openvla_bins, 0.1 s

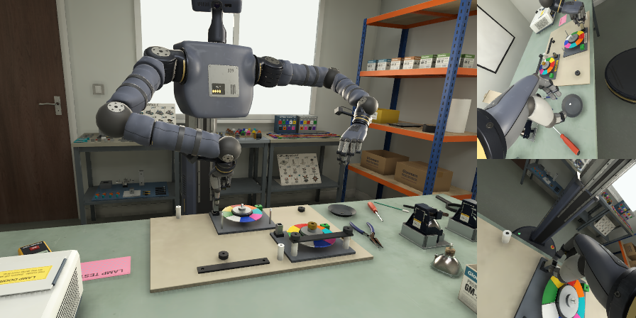R -75 135 988, -3 97 25, -25 -25 94, 4, tips 15 33 124, 16 58 126, 7 45 63, -10 43 56, -22 42 51. L 396 4 1097, -4 97 24, 67 -16 73, 35, tips 15 -22 124, 24 -71 126, 6 -72 125, -10 -40 66, -21 -39 59. Base. Camera 444, 3 -97 -24

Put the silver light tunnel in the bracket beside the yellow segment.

128 130 128 129 127 128 0 128 128 128 128 128 128 128 128 128 128 128 128 128 128 128 128 128 128 128 128 128 91 128 128 128 128 128 128 128 128 128 128 128 128 128 128 128 128 128 128
